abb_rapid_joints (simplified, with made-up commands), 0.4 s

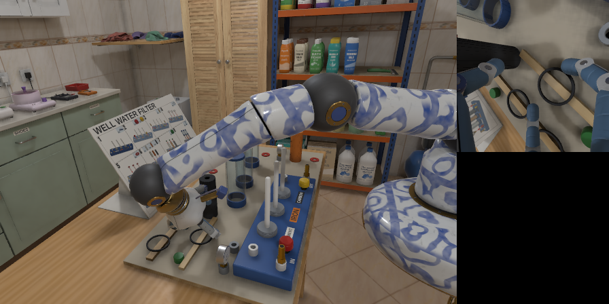R joints -35 70 -9 49 -26 84 -53, 597 164 865, 0 -65 -76, -1 76 -65, 77, tips 0 -46 147, 40 23 147, -40 23 147. Torso joints 541. Base. Camera 304 675 1308, 35 -84 -41, -93 -37 -4
MoveAbsJ [-34.9,70.2,-9.0,49.2,-25.5,83.8,-52.5], v10, fine, tool0;
g_MoveTo 76.6;
Set_thumb [0.0,-46.3,146.7];
Set_index [40.1,23.1,146.6];
Set_middle [-40.0,23.2,146.9];
Set_torso [540.9];
Set_base [0.0,0.0,0.0];

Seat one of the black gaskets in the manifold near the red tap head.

MoveAbsJ [-34.8,73.0,-8.9,47.9,-25.4,82.5,-51.5], v80, fine, tool0;
g_MoveTo 77.0;
Set_thumb [0.0,-46.5,146.8];
Set_index [40.6,22.8,146.5];
Set_middle [-40.7,23.7,146.8];
Set_base [0.1,0.1,0.0];
